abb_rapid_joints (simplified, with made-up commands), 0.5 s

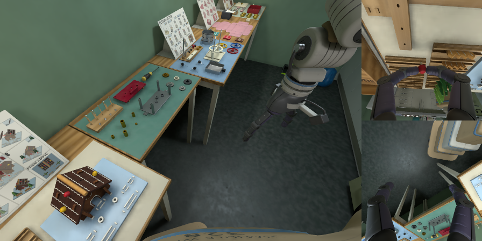R joints 134 53 -122 132 -77 22 68, 294 -330 312, 0 0 -100, -11 99 0, 123, tips 0 -70 146, 0 70 147. L joints 81 78 -124 66 -67 27 -139, 164 592 85, -25 -25 -94, 80 -60 -6, 12, tips 0 16 129, 0 -13 130. Torso joints 659. Base. Camera 89 -18 674, 63 -17 -76, -26 -97 0
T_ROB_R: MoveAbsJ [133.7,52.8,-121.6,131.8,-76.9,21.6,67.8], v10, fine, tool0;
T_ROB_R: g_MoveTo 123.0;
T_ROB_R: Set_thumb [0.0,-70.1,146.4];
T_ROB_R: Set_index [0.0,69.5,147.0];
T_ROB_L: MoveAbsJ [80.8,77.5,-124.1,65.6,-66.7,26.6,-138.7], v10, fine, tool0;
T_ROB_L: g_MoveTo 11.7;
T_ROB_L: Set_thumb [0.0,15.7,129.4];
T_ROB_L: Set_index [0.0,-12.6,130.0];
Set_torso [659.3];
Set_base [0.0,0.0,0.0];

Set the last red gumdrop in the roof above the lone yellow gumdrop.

T_ROB_R: MoveAbsJ [133.5,52.9,-121.2,131.7,-77.1,21.6,67.8], v10, fine, tool0;
T_ROB_R: g_MoveTo 122.9;
T_ROB_R: Set_thumb [0.0,-69.7,146.3];
T_ROB_L: MoveAbsJ [95.6,72.3,-117.2,93.9,-81.1,11.0,-80.6], v300, fine, tool0;
T_ROB_L: g_MoveTo 0.0;
T_ROB_L: Set_thumb [0.0,12.1,127.7];
T_ROB_L: Set_index [0.0,-7.2,127.2];
Set_base [0.0,0.1,0.0];
